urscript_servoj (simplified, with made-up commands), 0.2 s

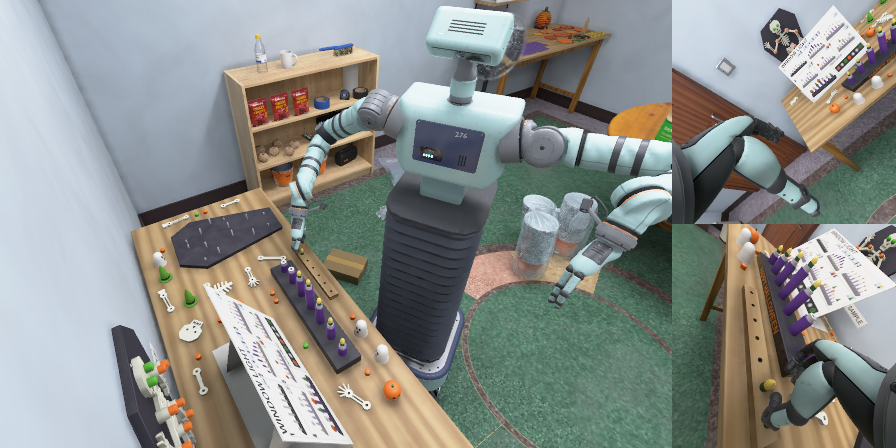R joints -25 52 -2 116 60 -48 12, 291 -391 45, -1 0 -100, 97 25 -1, 21, tips 14 16 90, 14 62 92, 5 36 63. L joints 24 98 -11 118 115 -68 28, 419 350 371, 0 0 -100, -91 42 0, 81, tips 13 10 103, 18 -89 104, 3 -90 105. Torso joints 330. Base. Camera 1057 179 957, -67 -37 -65, -47 88 -2
right: servoj([-0.4408, 0.9153, -0.0388, 2.0168, 1.0397, -0.8441, 0.2106])
right: rq_move(190)
right: set_thumb([0.014, 0.016, 0.090])
right: set_index([0.014, 0.062, 0.092])
right: set_middle([0.005, 0.036, 0.063])
left: servoj([0.4245, 1.7092, -0.1923, 2.0549, 2.0079, -1.1911, 0.4971])
left: rq_move(0)
left: set_thumb([0.013, 0.010, 0.103])
left: set_index([0.018, -0.089, 0.104])
left: set_middle([0.003, -0.090, 0.105])
set_torso([0.330])
set_base([0.000, 0.000, 0.0000])

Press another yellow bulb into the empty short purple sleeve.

right: servoj([-0.4399, 0.9145, -0.0395, 2.0174, 1.0386, -0.8467, 0.2133])
right: rq_move(191)
right: set_thumb([0.014, 0.015, 0.090])
